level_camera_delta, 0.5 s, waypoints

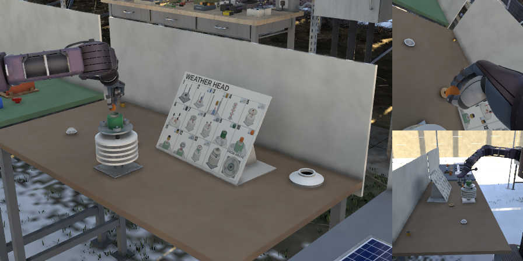R -300 601 1800, 0 100 3, 11 -3 99, 16, tips 14 23 104, 20 51 105, 6 52 105, -9 36 47, -18 35 43. Base. Camera 791, 0 36 93, 100 1 0

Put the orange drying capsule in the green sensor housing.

R516466431499491501485t501510498i499496499m500496498r500500500l500500500 B500500500
